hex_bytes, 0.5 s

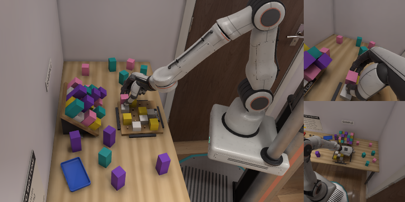R -21 829 954, -42 91 -3, -16 -5 99, 42, tips 22 35 176, 34 98 178, 9 99 178, -14 59 84, -30 56 77. Base. Camera 892, 8 66 75, 99 -12 0

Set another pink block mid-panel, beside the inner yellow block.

8FC854626800800800A818048078078008168008008058028037E58757F1807841800800800
